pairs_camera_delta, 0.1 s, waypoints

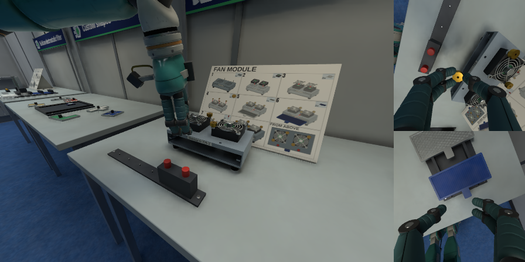R 423 71 -21, 20 80 56, 60 35 -72, 47, tips 0 -33 145, 12 31 146, -12 31 146. L -29 -12 308, 15 80 59, 10 -60 79, 10, tips 0 14 146, 12 -14 147, -12 -13 146. Base. Head 32 25. Camera 249, 0 -91 -42

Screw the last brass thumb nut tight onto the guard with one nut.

R: position x=+0 y=+0 z=+0 rotation rx=+0.4 ry=-0.8 rz=-0.1 grip=+1 thumb thumb_x=+0 thumb_y=+0 thumb_z=+0 index index_x=+0 index_y=+0 index_z=+0 middle middle_x=+0 middle_y=+0 middle_z=+0 | L: position x=+32 y=-17 z=+9 rotation rx=-1.1 ry=-16.3 rz=-15.3 grip=-10 thumb thumb_x=+0 thumb_y=-11 thumb_z=-4 index index_x=+0 index_y=+9 index_z=-4 middle middle_x=+0 middle_y=+7 middle_z=-2 | base forward=+0 left=+0 turn_left=+0.0 | head pan=-0.9 tilt=+0.0
